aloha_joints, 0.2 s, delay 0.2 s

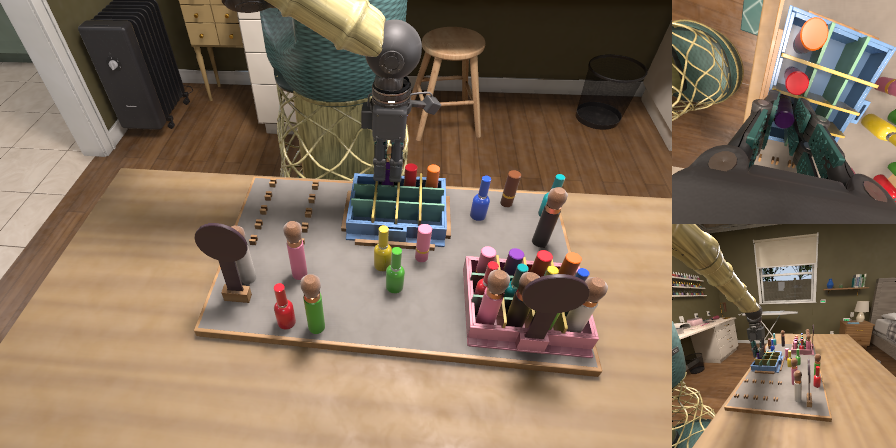R joints 130 21 52 116 -62 -58 0, 612 12 96, 1 0 -100, 96 -27 1, 23. Torso joints 541. Camera 1295 -151 679, -69 6 -72, 13 99 -5
[2.267, 0.359, 0.899, 2.029, -1.084, -1.006, 0.006, 0.21, 0.541]

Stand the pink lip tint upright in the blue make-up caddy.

[2.270, 0.360, 0.902, 2.026, -1.077, -1.011, 0.001, 0.30, 0.541]
